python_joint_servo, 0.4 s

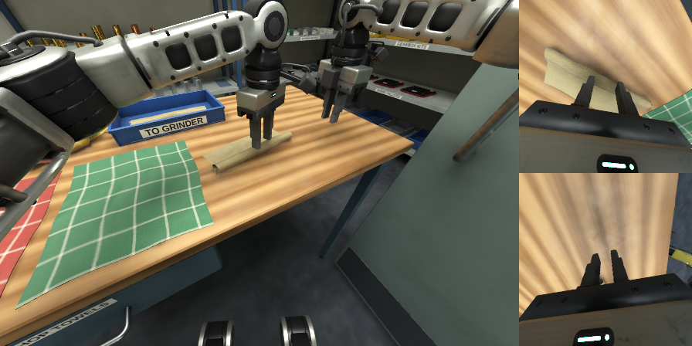R joints 113 28 -109 61 -69 94 -83, 558 -216 916, 0 0 -100, -91 -41 0, 21. L joints 100 3 -83 67 96 -101 -62, 483 -28 896, 0 0 -100, -80 59 0, 38. Torso joints 242. Base. Head -3 43. Camera 123 -4 1120, 73 -4 -68, -5 -100 0
right.servo_j([1.981, 0.490, -1.897, 1.072, -1.199, 1.638, -1.454])
right.gripper.move(0.021)
left.servo_j([1.739, 0.054, -1.442, 1.165, 1.667, -1.764, -1.077])
left.gripper.move(0.038)
torso.move(0.242)
base.move(0.000, 0.000, 0.000)
head.move(-0.050, 0.751)

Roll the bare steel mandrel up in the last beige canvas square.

left.servo_j([1.723, 0.057, -1.446, 1.189, 1.660, -1.751, -1.055])
head.move(-0.047, 0.751)
